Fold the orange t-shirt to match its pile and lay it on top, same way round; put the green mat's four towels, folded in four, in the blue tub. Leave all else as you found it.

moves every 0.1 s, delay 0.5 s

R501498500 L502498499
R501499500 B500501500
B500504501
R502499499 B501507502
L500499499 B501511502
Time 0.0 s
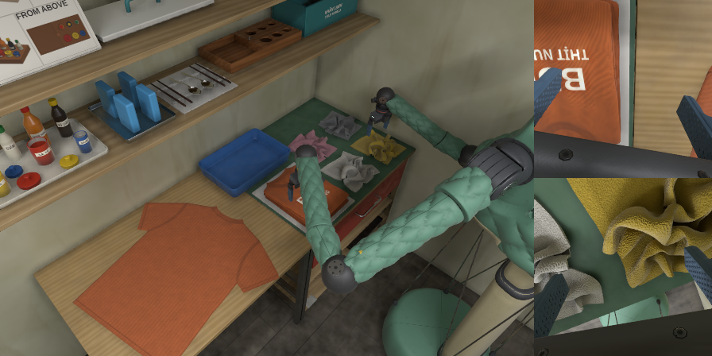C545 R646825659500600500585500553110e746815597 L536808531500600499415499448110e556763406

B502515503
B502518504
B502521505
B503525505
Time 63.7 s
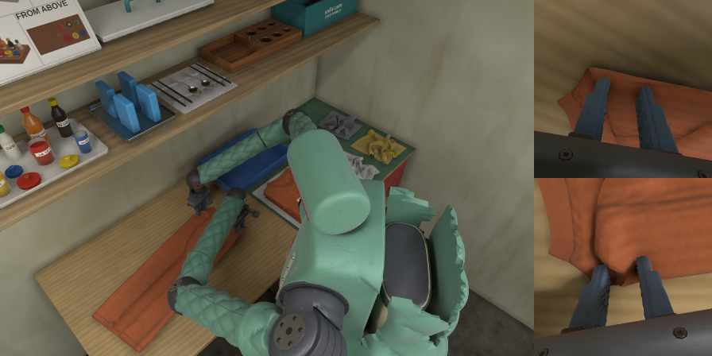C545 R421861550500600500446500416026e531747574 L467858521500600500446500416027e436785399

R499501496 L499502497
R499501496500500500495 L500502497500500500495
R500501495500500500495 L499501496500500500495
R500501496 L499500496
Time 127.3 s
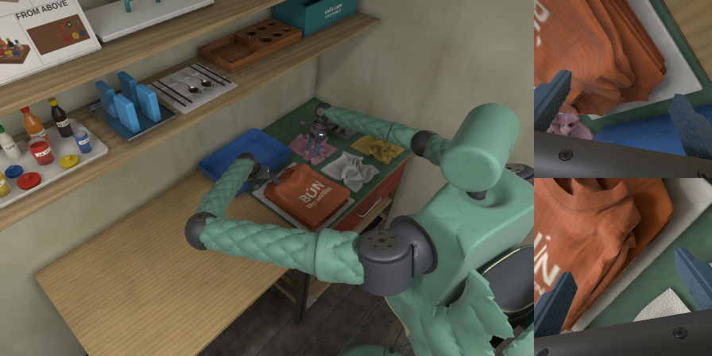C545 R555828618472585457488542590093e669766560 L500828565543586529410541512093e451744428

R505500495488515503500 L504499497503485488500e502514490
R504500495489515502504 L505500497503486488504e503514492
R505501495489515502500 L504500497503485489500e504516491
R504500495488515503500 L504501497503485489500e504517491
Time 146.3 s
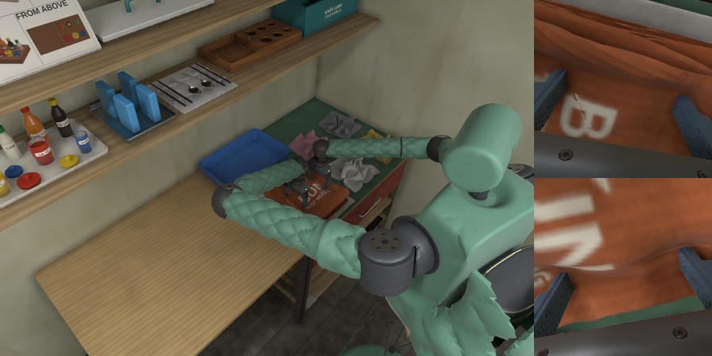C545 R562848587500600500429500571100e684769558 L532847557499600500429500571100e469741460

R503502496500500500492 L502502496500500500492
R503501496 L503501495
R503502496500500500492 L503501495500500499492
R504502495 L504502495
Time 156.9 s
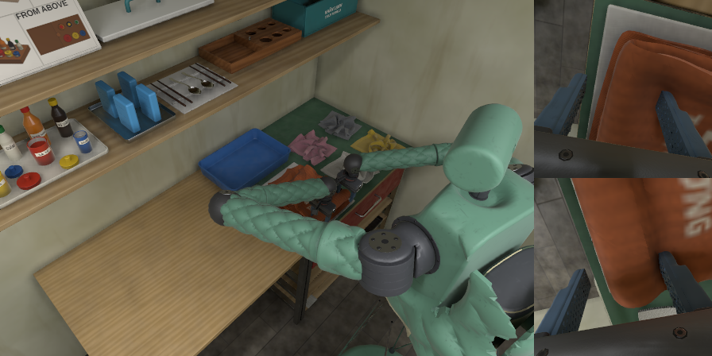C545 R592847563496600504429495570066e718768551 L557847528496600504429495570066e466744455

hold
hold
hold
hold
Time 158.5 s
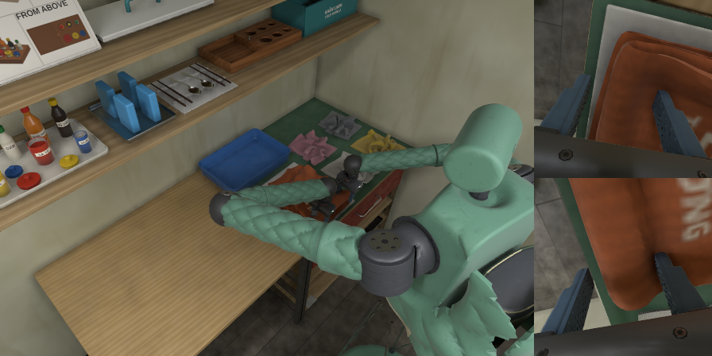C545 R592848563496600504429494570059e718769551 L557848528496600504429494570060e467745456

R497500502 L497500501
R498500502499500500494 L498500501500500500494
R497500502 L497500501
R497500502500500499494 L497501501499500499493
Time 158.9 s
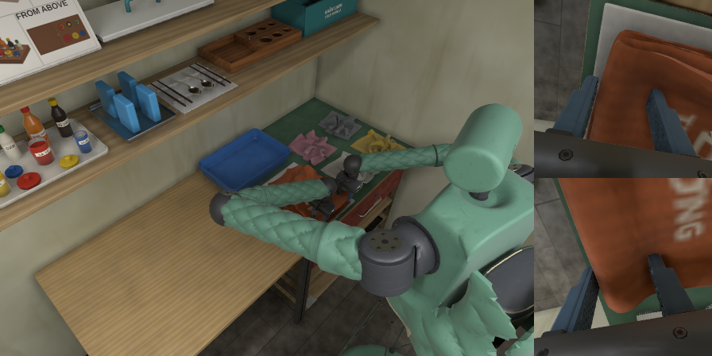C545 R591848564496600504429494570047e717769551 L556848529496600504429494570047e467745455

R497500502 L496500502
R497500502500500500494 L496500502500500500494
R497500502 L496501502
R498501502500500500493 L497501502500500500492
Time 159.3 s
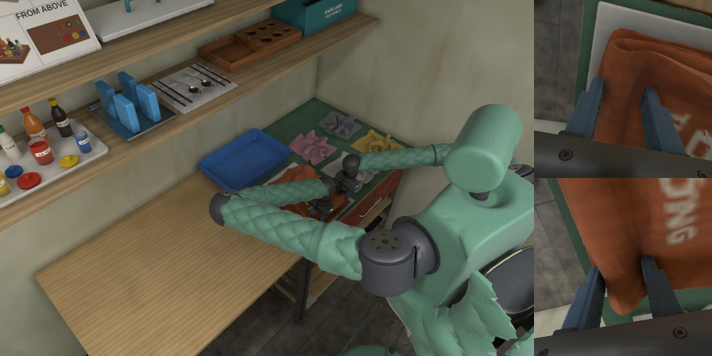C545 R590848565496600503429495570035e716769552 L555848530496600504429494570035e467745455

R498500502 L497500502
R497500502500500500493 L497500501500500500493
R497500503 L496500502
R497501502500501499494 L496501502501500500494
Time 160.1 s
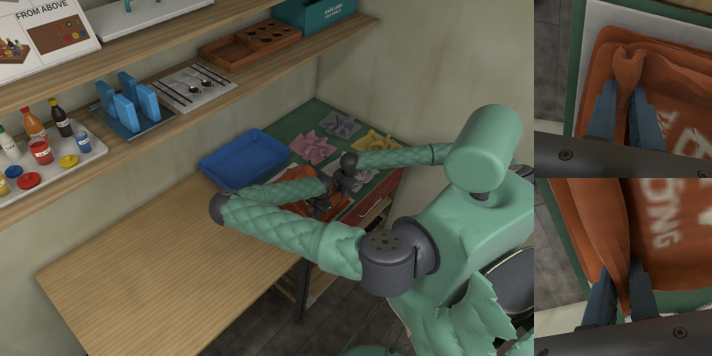C545 R588848567496600503429495570012e713769552 L553848532496600503429495570013e466744455

R499500501500500500500
L498501499
hold
hold
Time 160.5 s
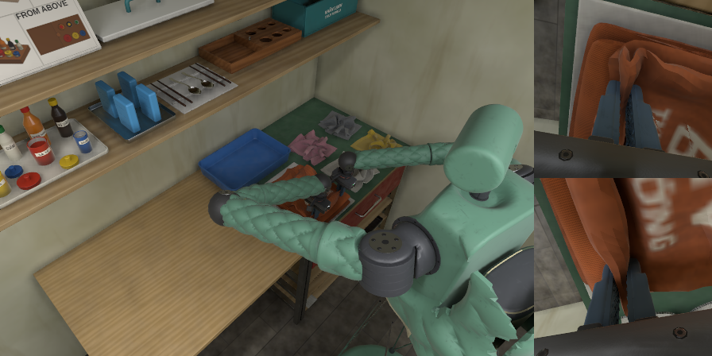C545 R587848568496600503429495570009e712769553 L552847533497600504429495571007e466744455

L499501499
hold
hold
hold
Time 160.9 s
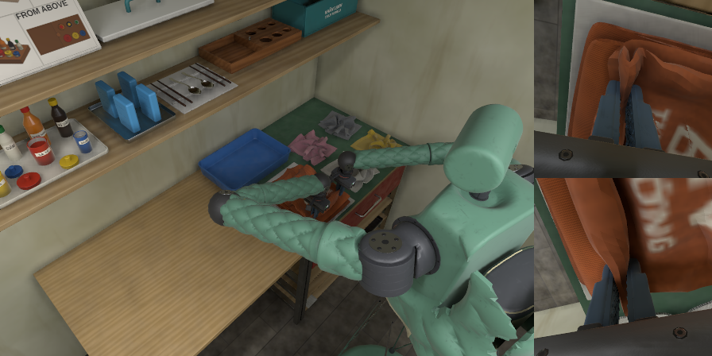C545 R586848568496600503429495570009e712769553 L552847534497600504429495571007e466744455

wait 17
R499498500 L498500499
R499495501501501499500 L497498500501500501500
R498492502 L496494501
R496488502501500500500 L496490502
R495483503501500501500 L495484503501499501500
R493479505502500501500 L493480504
R492476506502500502500 L491475506502500502500
R490473507502500502500 L490472508502501502500
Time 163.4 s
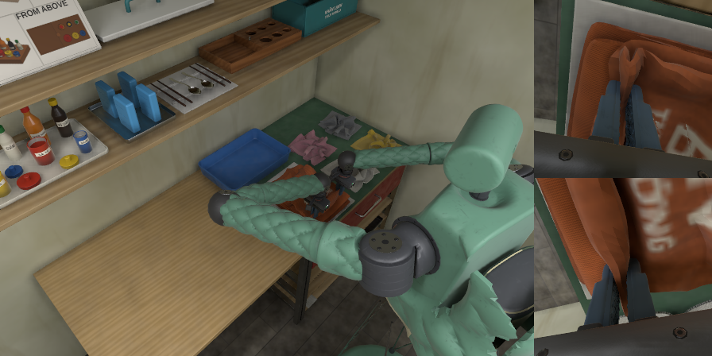C545 R586847569497600504430495571009e711769553 L551847534496600504429494571007e466743455

R487469511502500502500 L487469511502500503500e497480504
R484466514503500503500 L485466513503500503500
R483465516504500504500 L483464515504500504500
R482465516505500505500 L481465516504500505500
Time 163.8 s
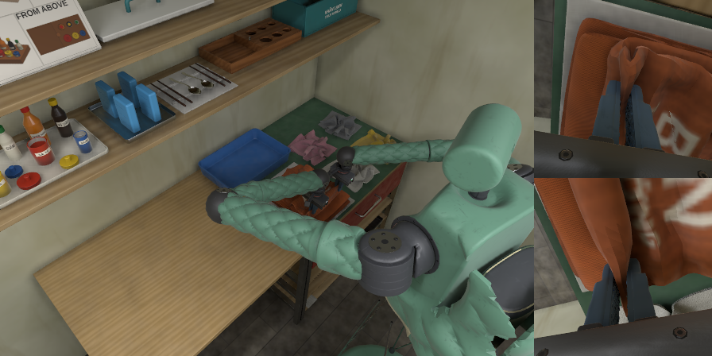C545 R583840571495600506430493571008e710767555 L549840536495600505429493570007e464739454

R479464517506500505500 L479465518505500506500
R478464519506500506500 L478464519506500506500e499477504
R477465520506500507500 L478464520507500507500
R478466520507500507500e483490507 L478465520507500507500
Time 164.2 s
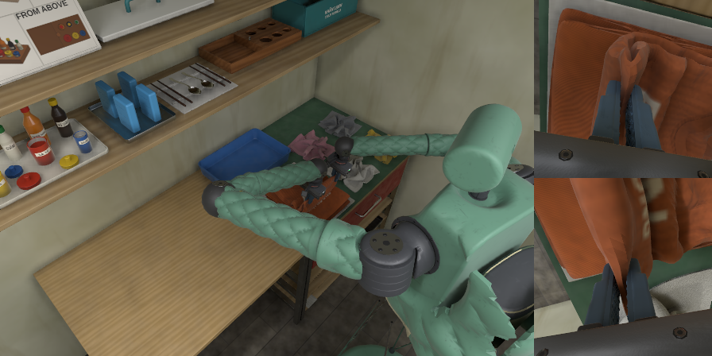C545 R578827577491599509430487570008e707762558 L543827542491599509430487570007e462729454

R477465520507500506500 L477466520506500507500
R477466520507500506500 L477465521506500507500
R478468520506500506500 L478468519506500506500
R478469519505500506500 L478468519506500505500
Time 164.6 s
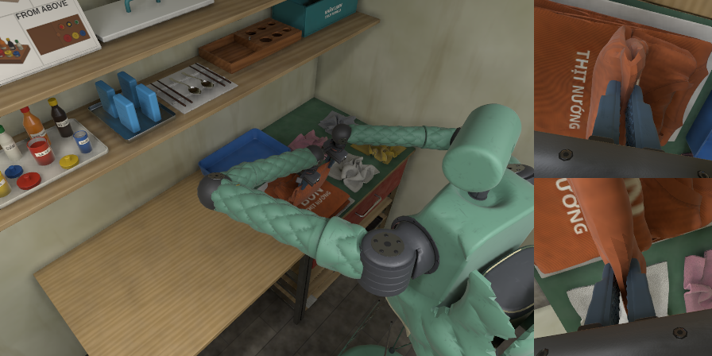C545 R570814584485598516431478569008e704759560 L535814550484597516431478568007e460722454

R478468519505500505500 L478469519505500505500
R479469519505500505500 L478469519505500505500e503486504
R478470519505500505500 L478470520505500505500e504486506
R478470520505500505500 L478470520505500505500e503488504
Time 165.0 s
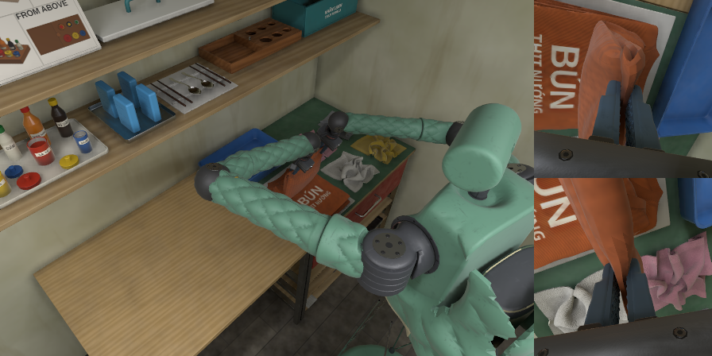C545 R560800594476594525434465566008e699754563 L526799559475594524434465566007e459712454

R478471519505500505500e476492505 L478471519505500505500
R480474518505500505500 L479473518505500505500
R481474518506500505500 L480474517505500505500
R482479515505500505500 L482479516505500505500
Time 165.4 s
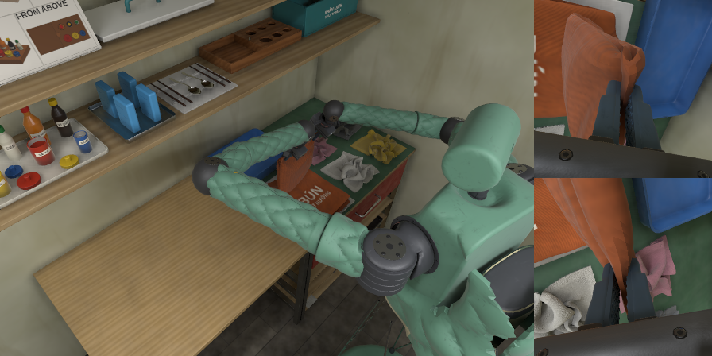C545 R551787603469590531437456564008e693751565 L517786568468589531436455563007e459705454

R483480514504500504500 L484480514504500505500
R486484512504500504500 L486483512504500504500
R488487510504500504500 L488487510504500503500
R490489508503500503500 L491489508503500503500
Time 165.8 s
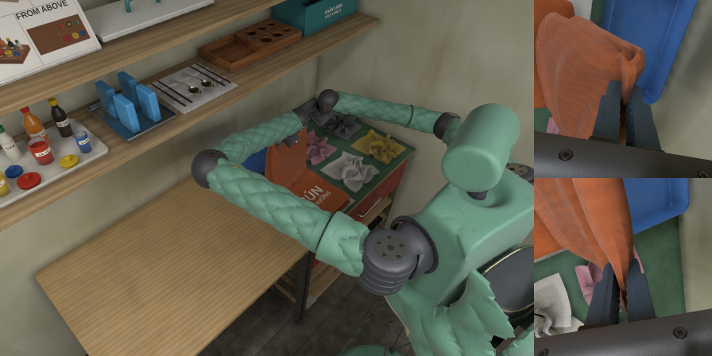C545 R541775613462584538440446560008e685746568 L506773578462584538440446559007e459698454

R493490506503500502500 L493491506502500503500
R495493504503500502500 L495493504502500502500
R497495502 L497495502
R498496501 L498496501501500501500
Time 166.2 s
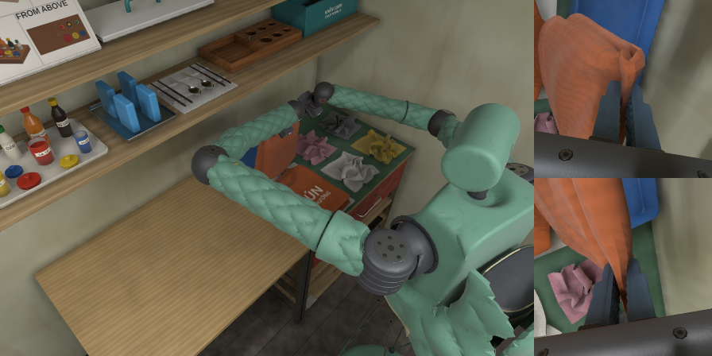C545 R534768620457580543444440556008e680744568 L499766585457579543444439556007e460696454

R499496500501500501500
hold
hold
hold
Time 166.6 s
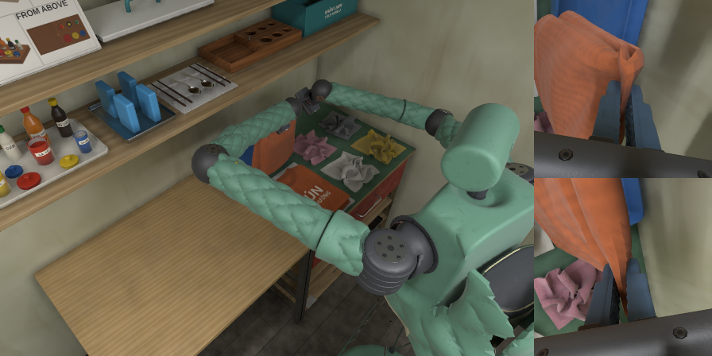C545 R531765623455577545445436554008e678744569 L496763588454577545445436554007e460695455

hold
hold
R501498498 L501497498
hold
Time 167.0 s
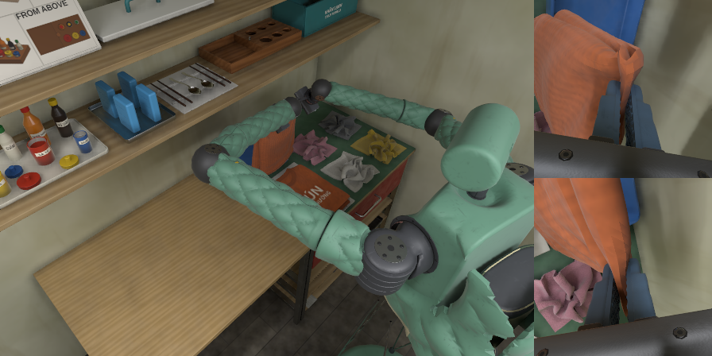C545 R531765623455576546446436554008e678744569 L496763589454576545446435554007e460695455

hold
hold
hold
hold
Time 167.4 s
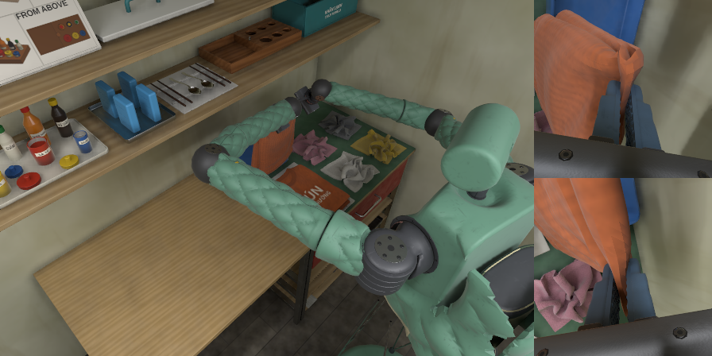C545 R531765623455576546446435554008e678744569 L496763588454576545446435554007e460695455

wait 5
R501499498499500500500 L501499498
R501501497 L502501498500500499500e504503506
R503503496 L503503496
R505505495499500499500 L505505494499500499500
R506507493 L507508492499500499500
R507510492499500498500 L508510492499500499500
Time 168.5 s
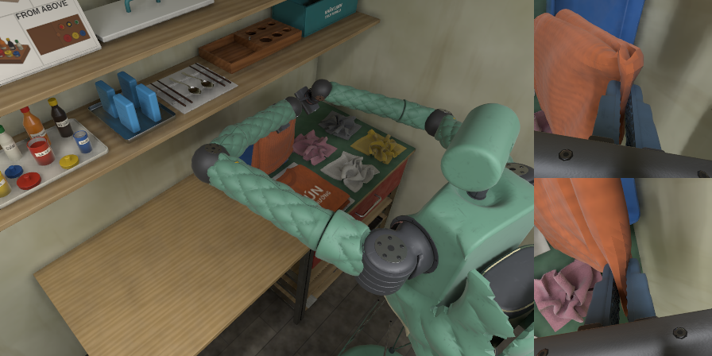C545 R531765623455577546446436554008e678744569 L496763588454576545446435554007e460695455

R509513490498500498500 L509514490498500498500
R511515488497500498500 L511517488497500497500
R512519486497500497500 L513520486497500497500
R514521486497500496500 L515521485497500497500
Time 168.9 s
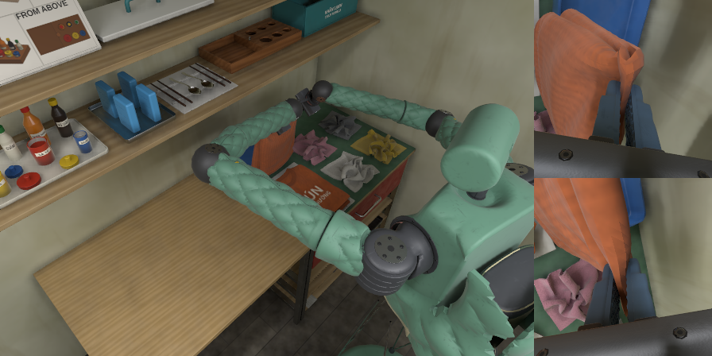C545 R533768621455578544445437555008e679745568 L498766587455578544445437555007e460695455

R516524485496500496500 L516524483496500496500e502515504
R517526483496500495500 L517526482496500495500e502516504
R516526482496500495500 L517526482495500495500e502518505
R516525482495500495500 L518526482495500495500e503518505
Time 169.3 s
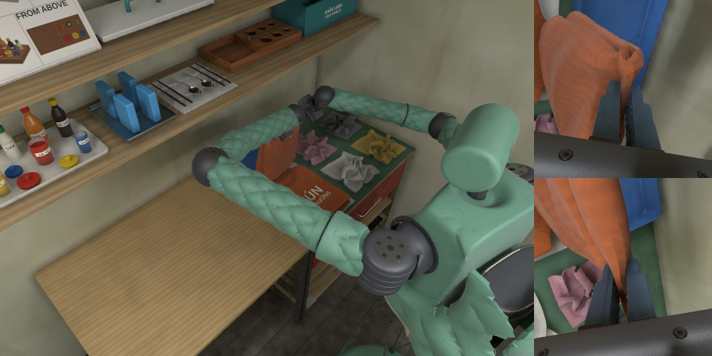C545 R536774618458581541443441557008e682747568 L502772583458581542443441557007e460698455

R517526482495500495500e503510497 L518527481495500495500
R517523483495500495500e503506497 L517524482495500495500
R518524482495500495500 L518525481495500495500
R518526480495500494500 L519527480495500494500
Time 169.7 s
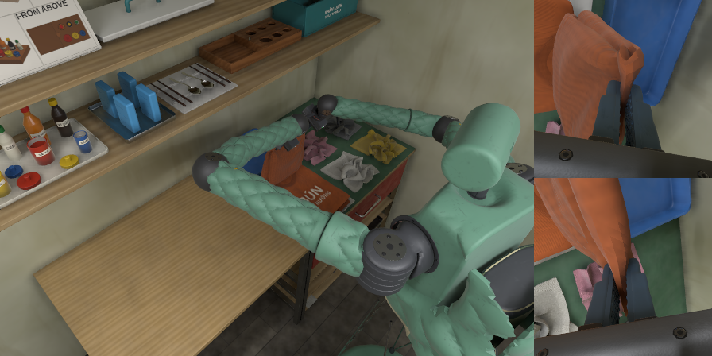C545 R544786611464586536439449561008e688751566 L510784575464586536439449560007e459704455

R517524481495500494500 L518524481495500494500
R518523482495500494500 L518524481495500494500
R518524482494500495500 L518524481494500494500
R518524482494500494500 L518525481494500494500
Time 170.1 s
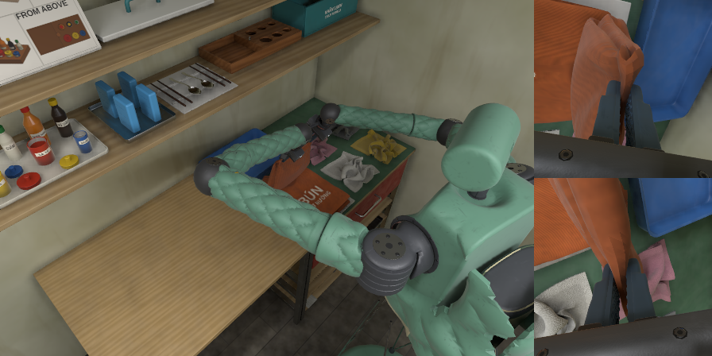C545 R551798603470591529436459564008e692754564 L517797568470591529435458564007e460710455

R516523482495500494500 L518524482495500495500e505518504
R515523482495500495500 L517524482495501495500e505517504
R516523483495500494500 L517523482495500494500e505519503
R517523483494500494500 L517523482494500494500e505522502
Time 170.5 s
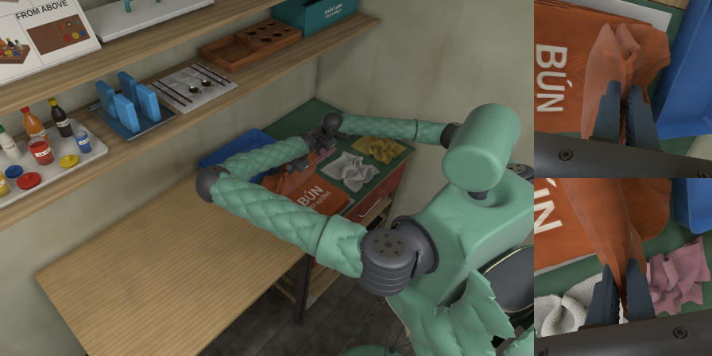C545 R559809596478595522433469567008e696758562 L525808560478595522432469567007e460718455

R516521483494500494500 L516522482494500494500e506520503
R517522483495500494500 L517522482495500494500e506519503
R517521482495500494500 L518522481495500494500
R517520482494500494500 L518521481494500494500
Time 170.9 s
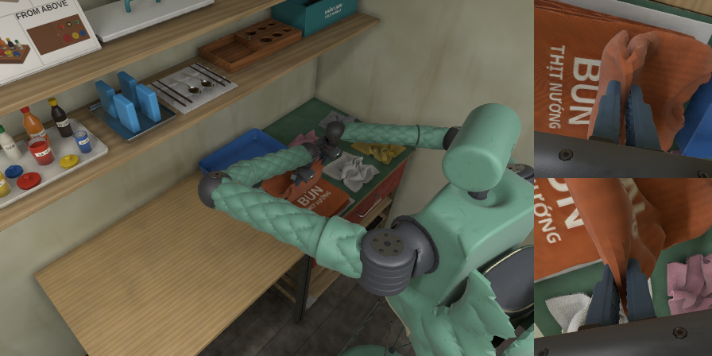C545 R565819589485598515431478569008e698760561 L532818554485598516431478569007e461723455

R517518482494500494500 L517519481494500494500
R517517482494500494500 L516518482494500494500
R515515483494500494500 L516516482494500494500
R514513485495500494500 L515513485495500494500
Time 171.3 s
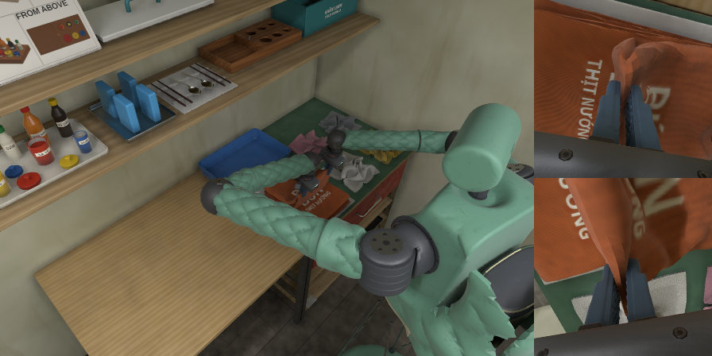C545 R573830581494600506430492570008e701764558 L540829545494600507429491570007e462732455

R512510487496500495500 L512511487496500495500e505512502
R510509489496500496500 L510509488497500496500
R508506491497500497500 L509506490497500497500
R506504492498500497500e494501500 L507505492497500498500
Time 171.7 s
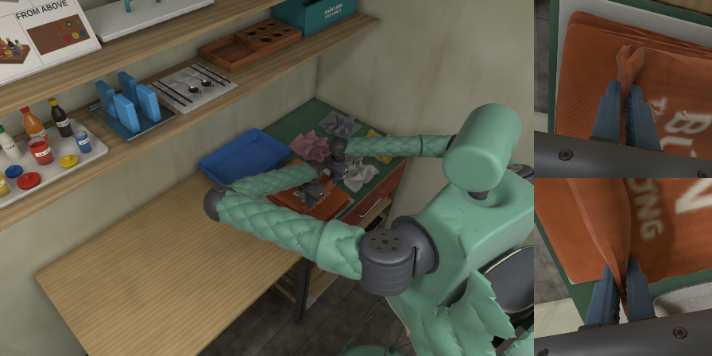C545 R580837575501600498429502571008e703766557 L546837539502600498429502570007e463737454

R504502494e494500501 L504503494498500498500
R503501496499500499500 L503502496
R501500497499500499500 L501500497
hold
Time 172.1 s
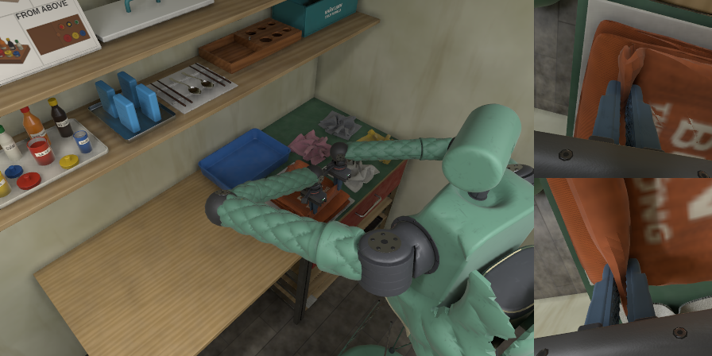C545 R585842570508599492430512570008e704768556 L552842534508599492429511570007e465743453

hold
hold
hold
hold
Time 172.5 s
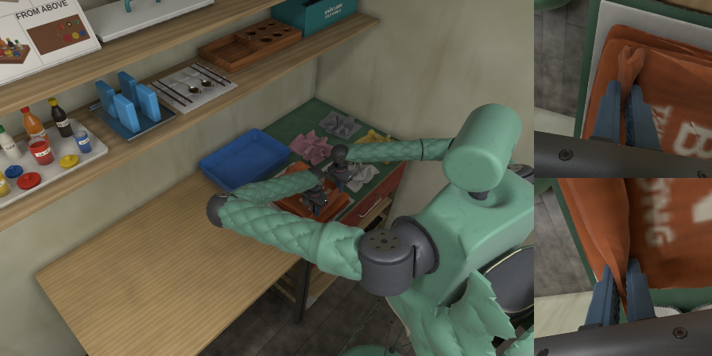C545 R586844569510599490430514570008e704768556 L553844532510599491430514570007e465744453

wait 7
R501500498503500503500 L501500498502501503500
R501501498506500506500 L501502497505501506500
R503501497507500507500 L503502496506500507500
R503499496506500506512 L503500495506500506513
R503500495503500504500 L503499495
R504499495501500501528 L504499495501500501529
R504499494 L504500494
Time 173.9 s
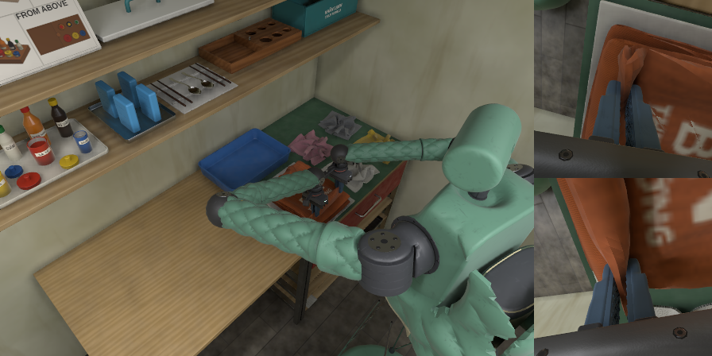C545 R586844568507599493430510570008e707768555 L553844532507600493430510570007e465744454

R505498493500500500522 L505499493500500500523
R507498493 L506499492
R508498492500500500516 L508498491500500500516
R508498491 L508498491e503501504
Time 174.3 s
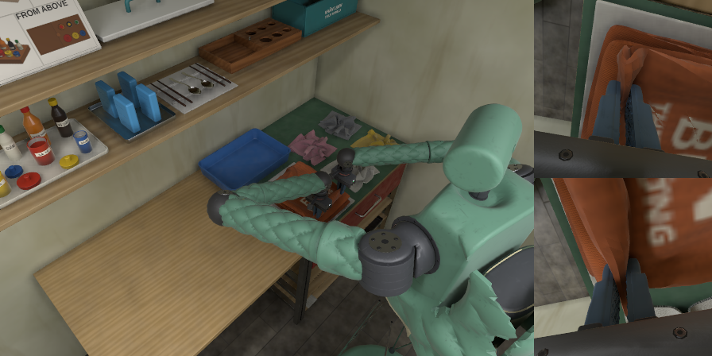C545 R588845567500600500429500571020e712768553 L555844531500600500429500571020e466743455

R508498491 L508498491
R508498491 L508498491
R508498490 L508498490
R509498489 L509498489
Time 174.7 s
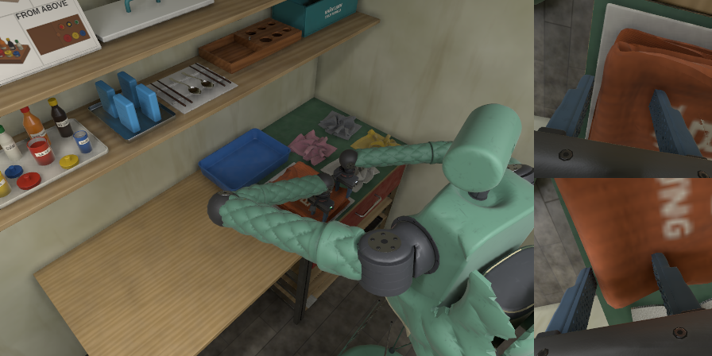C545 R590844565500600500429500571063e715768553 L557845528500600500429500571064e466744455

R509497489 L509497489
R510496489 L510496489
R510496489 L510496489
R509495490 L510495490
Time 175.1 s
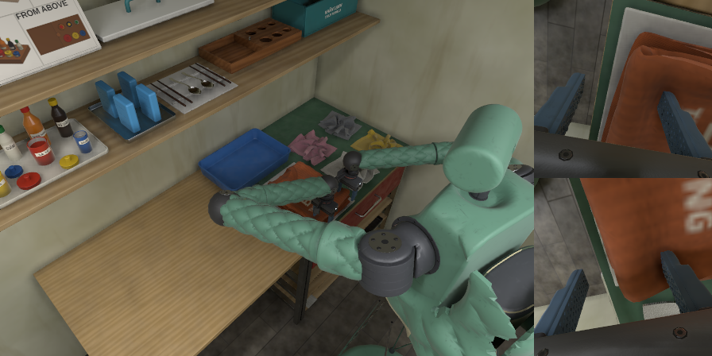C545 R594844561500600500429500571070e719768551 L561844525500600500429500571070e466744455

R508493490 L509493491
R508488491 L508488491e501495504
R508484491 L507484491
R508480491 L507480491
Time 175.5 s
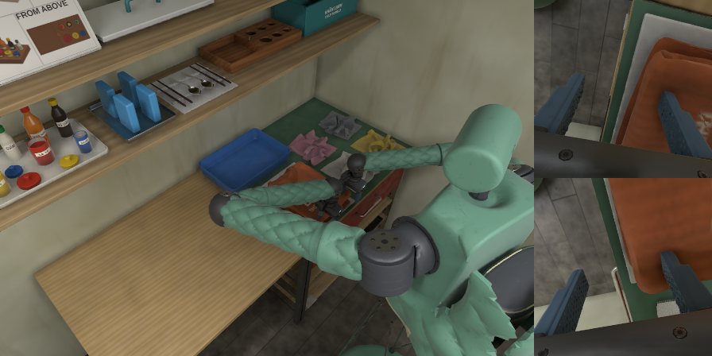C545 R598843557500600500429500571070e723767550 L565843520500600500429500571070e467746455

R507479491 L507480491
R504485495 L504486494
L501494497
hold
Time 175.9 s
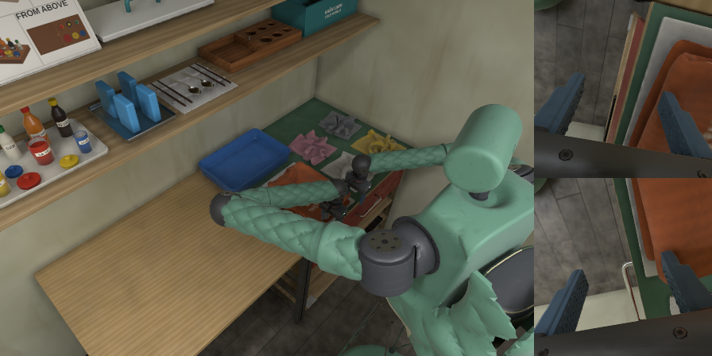C545 R601841554500600500429500571070e726766550 L568841517500600500429500571070e467745456

R499499499
hold
hold
hold
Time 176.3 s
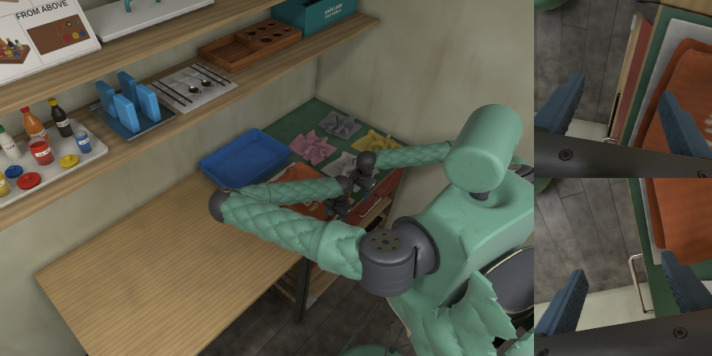C545 R604833551500600500429500571070e729763550 L571834514500600500429500571070e466742456

R499498498
L499499499
hold
hold
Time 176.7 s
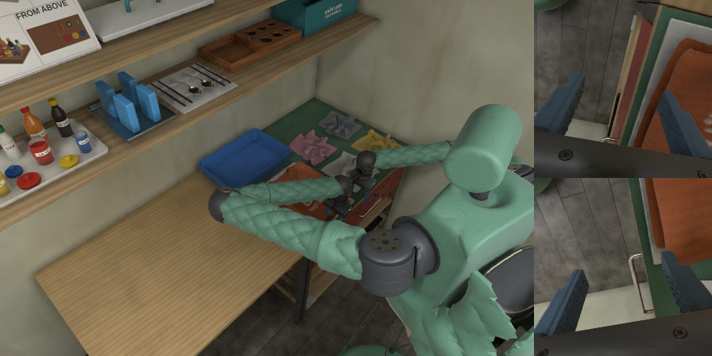C545 R604834551500600500429500571070e729763550 L571834515500600500429500571070e466742456

hold
R498499496500502500500 L496499498500502500500
R495498493500504500500 L491498499500504500500
R489497487501507500500 L483497500500507500500
R484497482501510500493e481509503 L476497500500510500493
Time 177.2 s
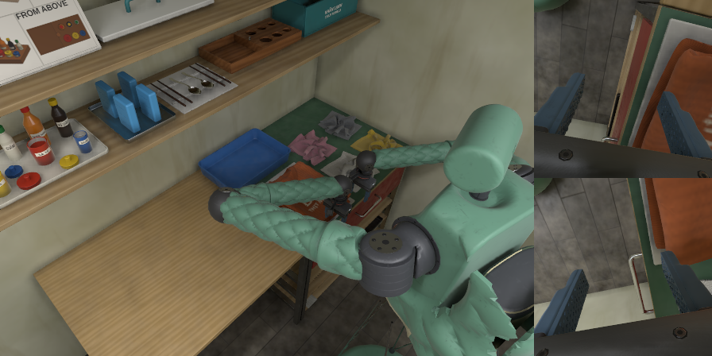C545 R604834551500600500429500571070e729763550 L571834515500600500429500571070e466742456

R479497476500513500500 L468497500500514500500
R475496473500516500492 L461497501501516500496e484483482
R473496470500518500500 L457496502501518500500e483482480
R472496469500519500496 L456496502500519500496e484482480
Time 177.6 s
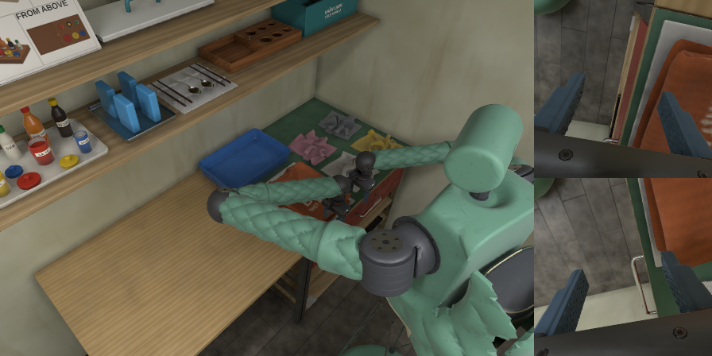C545 R601833548500600500434500575070e727765550 L567833515500600500433500575070e464740454

R472496469500519500500 L457496501500519500500e486485480
R473496470500518500496 L458496501500518500496e487487480
R472496469500518500500 L456496501500518500500e488488480
R472497469500518500496 L456496502501518500496e489487481
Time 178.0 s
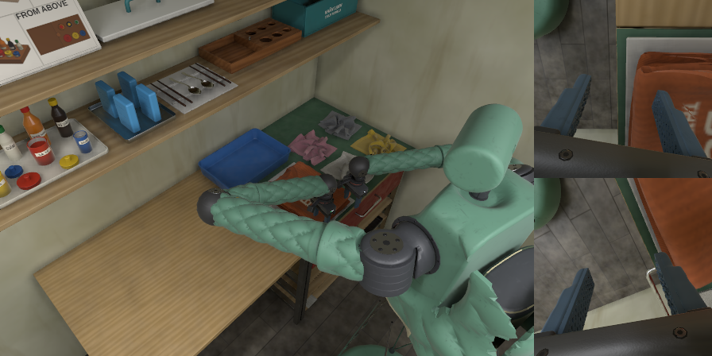C545 R592832540500600500449500586059e719769550 L554833516500600500449500586059e459735449

R473496469500518500500 L457496502501519500500
R473496470500519500496 L457496502500519500496
R474496471500518500500 L459496501500518500500
R475497472500517500500 L460496502501517501500
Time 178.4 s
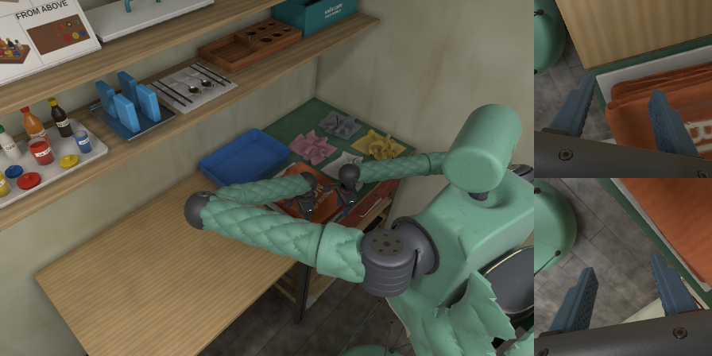C545 R579831525500600500479500598051e702781548 L532831517500600499479501598051e450726436

R479497475500515500500 L466496502500515501500
R483497480500512500497 L473497501500512501497e498494496
R490498487500508501500e482503497 L483497501500509500500
R494498492500505501500e488495504 L490497501500505500500
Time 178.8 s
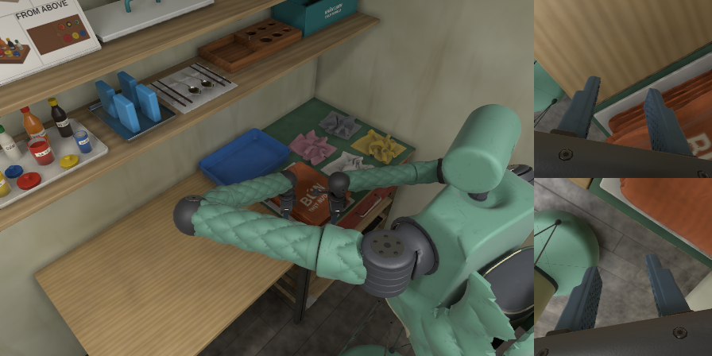C545 R566830513500600500506500600043e687791544 L513830519501600500506500600043e446721427

R499498497 L496498501
hold
R501499499500500500500
hold
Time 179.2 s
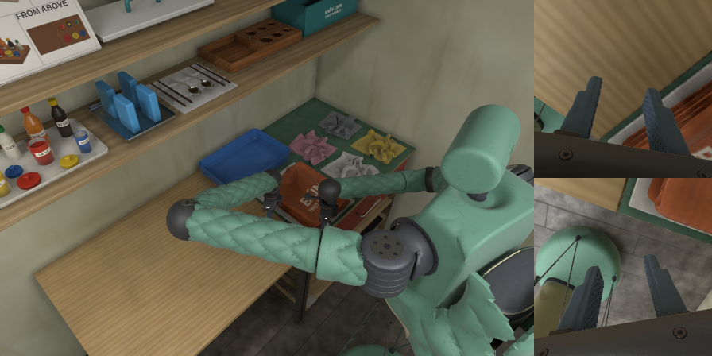C545 R558829504500600500524500597040e677796540 L501829519501600500525500597040e443717422

hold
hold
R502499501 L502498500
R503499502 L503498501
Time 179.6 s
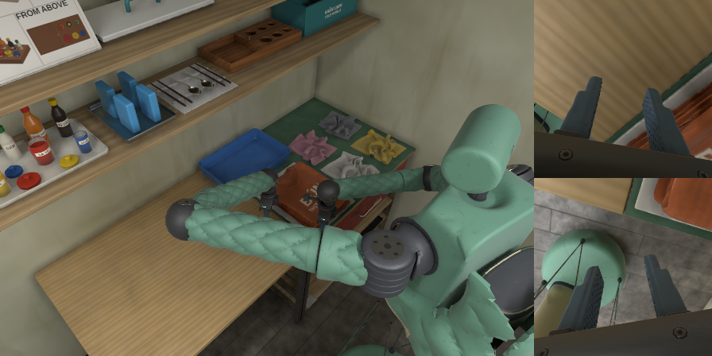C545 R557829503500600500526500596040e676795541 L500829520500600500526500597040e443717422

hold
hold
hold
hold
Le501514499
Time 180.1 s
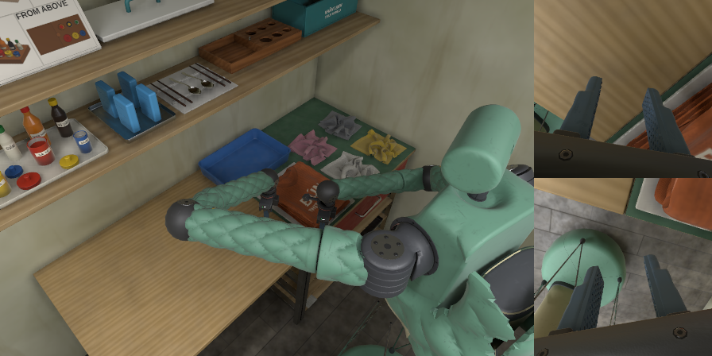C545 R557829503500600500526500596040e676795541 L499829520500600500526500597040e443717422

Le501526494
Le501531491
Le502531491
Le503531492
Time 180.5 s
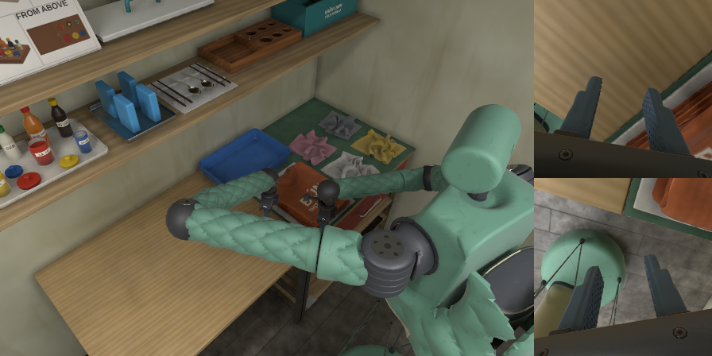C545 R558829504500600500526500596040e676795541 L500829520500600500526500597040e443717422

Le504531492
Le505530494
Le505529493
Le506531493
